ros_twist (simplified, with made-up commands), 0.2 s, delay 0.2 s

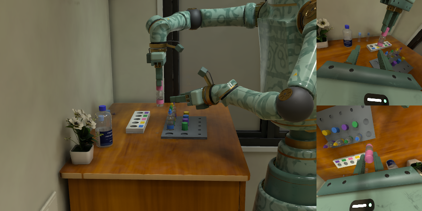R 528 -137 219, -1 0 -100, 19 98 0, 24. L 474 7 188, 70 -69 -20, -70 -71 -1, 52. Base. Camera 666 1384 520, -8 -96 -25, -100 9 -2

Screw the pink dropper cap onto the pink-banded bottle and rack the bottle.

right_twist: {linear: {x: 0.035, y: -0.018, z: -0.001}, angular: {x: 0.04, y: 0.00, z: 1.99}}
right_gripper: {position: 0.014}
left_twist: {linear: {x: 0.080, y: -0.193, z: -0.025}, angular: {x: 0.00, y: 0.00, z: 0.00}}
left_gripper: {position: 0.052}
cmd_vel: {linear: {x: 0.000, y: 0.000}, angular: {z: 0.00}}
